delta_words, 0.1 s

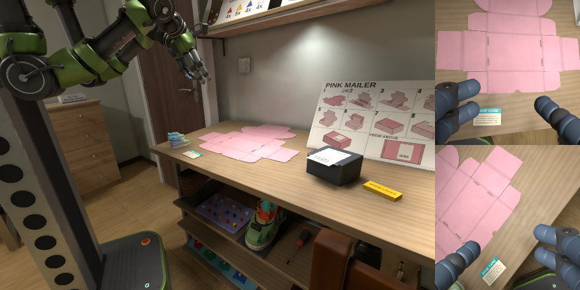R -43 21 710, 43 89 17, -2 19 -98, 49, tips 0 -34 146, 12 32 146, -12 32 146. L -97 21 905, 44 88 17, 61 -15 -77, 50, tips 0 34 146, 12 -33 147, -12 -33 147. Base. Camera 1147, -3 36 93, 100 9 0

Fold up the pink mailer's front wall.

R away 1 tipaway 0 open 1t500500499i500500500m500500500 L away 1 tipaway 0 open 1t500500500i500500500m500500500 B526454553
